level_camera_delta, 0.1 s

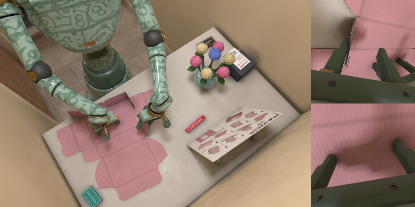R -248 1133 300, 1 100 -1, -85 0 -53, 99. L -68 1074 295, -39 88 -28, -79 -47 -40, 50. Base. Camera 1148, -1 94 35, 100 1 0

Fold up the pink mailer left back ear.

R500510500500500500501 L475497485502503501499 B500500500
